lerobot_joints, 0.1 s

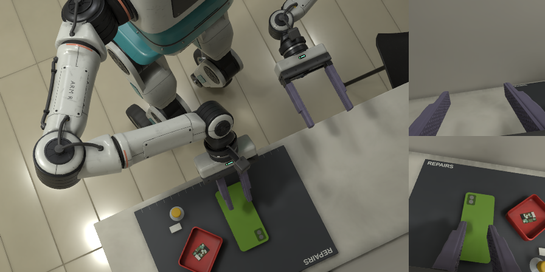R joints 109 49 -117 123 -121 76 99, 507 -242 95, 53 -17 -83, -32 -95 0, 36. L joints 45 42 -91 124 -48 -66 -83, 509 58 112, 95 -32 0, -32 -95 0, 94. Torso joints 368. Camera 553 -395 1218, -18 17 -97, 68 73 0
{"right_j1.pos": 109.0, "right_j2.pos": 49.0, "right_j3.pos": -116.6, "right_j4.pos": 123.4, "right_j5.pos": -120.9, "right_j6.pos": 75.7, "right_j7.pos": 99.0, "right_grip.pos": 28, "left_j1.pos": 45.1, "left_j2.pos": 42.1, "left_j3.pos": -90.6, "left_j4.pos": 123.8, "left_j5.pos": -47.5, "left_j6.pos": -65.9, "left_j7.pos": -83.4, "left_grip.pos": 73, "t1.pos": 367.8}

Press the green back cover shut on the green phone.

{"right_j1.pos": 112.8, "right_j2.pos": 49.6, "right_j3.pos": -114.1, "right_j4.pos": 131.0, "right_j5.pos": -116.8, "right_j6.pos": 81.5, "right_j7.pos": 102.7, "right_grip.pos": 59, "left_j1.pos": 45.1, "left_j2.pos": 42.1, "left_j3.pos": -90.7, "left_j4.pos": 123.8, "left_j5.pos": -47.5, "left_j6.pos": -65.9, "left_j7.pos": -83.4, "left_grip.pos": 73, "t1.pos": 367.6}
